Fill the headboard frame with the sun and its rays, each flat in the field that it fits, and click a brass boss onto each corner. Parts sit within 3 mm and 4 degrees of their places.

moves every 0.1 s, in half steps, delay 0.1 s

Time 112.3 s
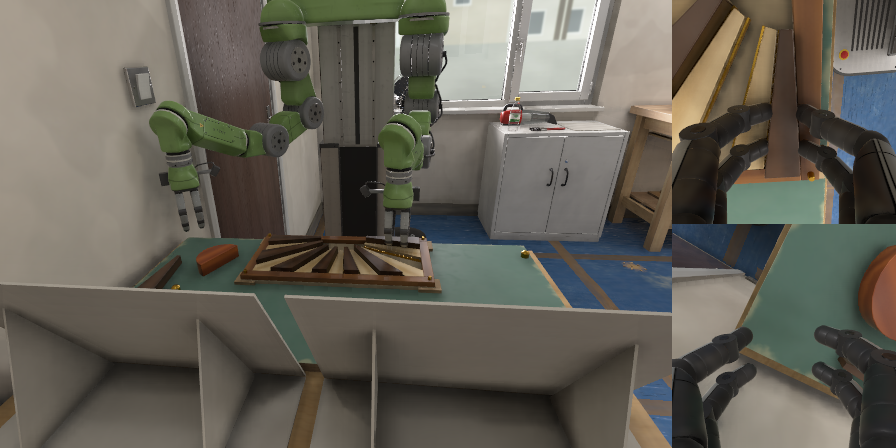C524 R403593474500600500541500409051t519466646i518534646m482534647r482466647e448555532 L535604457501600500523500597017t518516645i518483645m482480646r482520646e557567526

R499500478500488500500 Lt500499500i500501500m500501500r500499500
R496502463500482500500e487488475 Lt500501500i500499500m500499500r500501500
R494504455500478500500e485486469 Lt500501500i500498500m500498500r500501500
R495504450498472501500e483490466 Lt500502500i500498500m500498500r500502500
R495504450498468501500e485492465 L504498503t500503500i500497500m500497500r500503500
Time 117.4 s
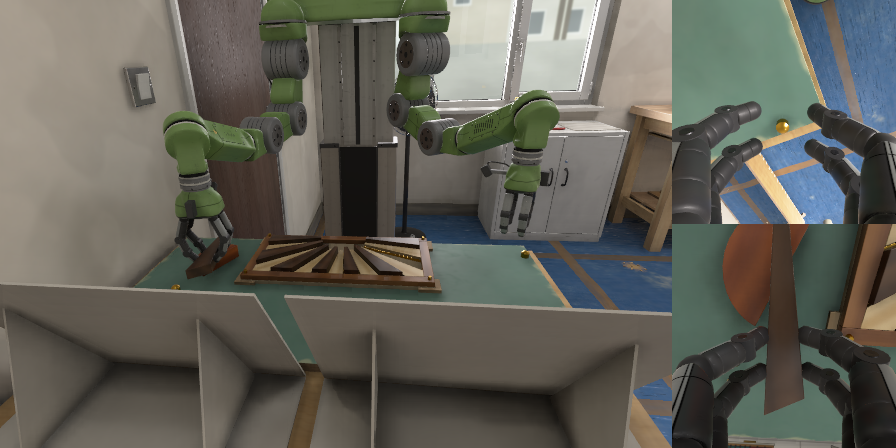C524 R431594430499600500600501498021t519482646i518518646m482522647r482478647e449546503 L602593449500600500553500585039t518527647i518473647m482473646r482527647e571554516

R632500517501472497500e552504524 Le501502497
R632500517500470500500
R632500517500470500500
R630498517501468497500
R629498516501466497500
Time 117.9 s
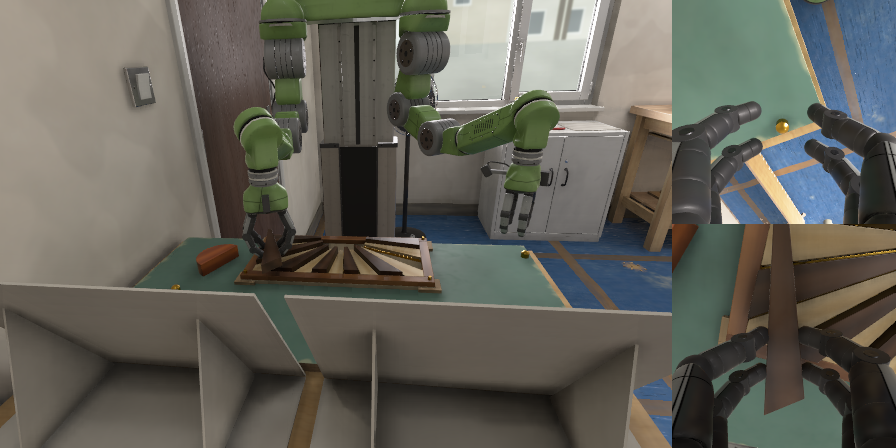C524 R464595434499600499597501522021t519482646i518518646m482522647r482478647e463548510 L602593449500600500553500584039t518527647i518473647m482473646r482527647e572554516

R629498516501466497500
R629498516500464500500
R630498517500462500500
R630500517499462498500
R628498517501462497500
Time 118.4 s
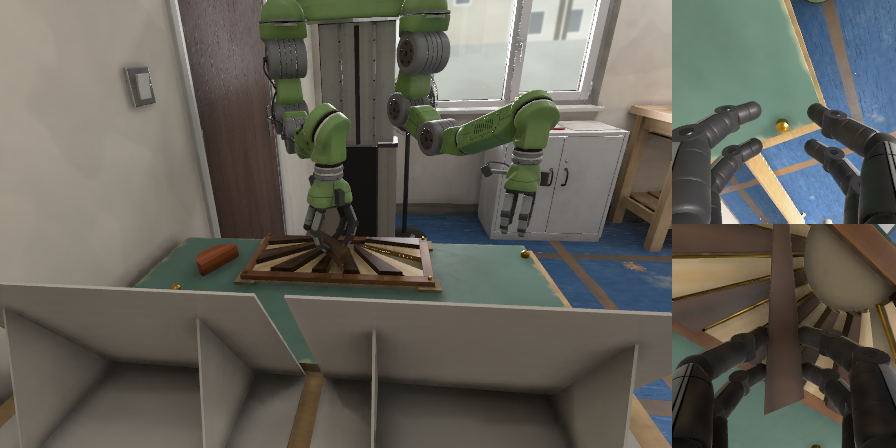C524 R498595438499600500585501552021t519482646i518518646m482522647r482478647e475548511 L602593449500600500553500584039t518527647i518473647m482473646r482527647e572554516

R628498517501460497500e554482486 Le501502497
R625498516499462498500
R605506513499466498500
R579512511499474498500
R542510506499484498500
